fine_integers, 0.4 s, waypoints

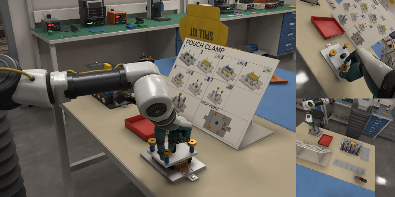R 458 -568 75, -1 0 -100, 91 42 0, 19, tips 16 22 125, 16 67 125, 7 45 69, -10 41 62, -21 40 56. Base. Camera 48 -1098 514, 50 77 -40, 83 -55 -1
45791,-56755,7482,-16852,-26434,23,1863,1609,2232,12485,1578,6705,12549,692,4487,6947,-965,4149,6208,-2100,4031,5612,0,0,0

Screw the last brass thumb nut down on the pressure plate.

45816,-56800,7482,-17071,-26373,29,461,14,3278,12452,3098,5689,12515,690,4482,6876,-971,4144,6169,-2130,4035,5574,8,5,-2
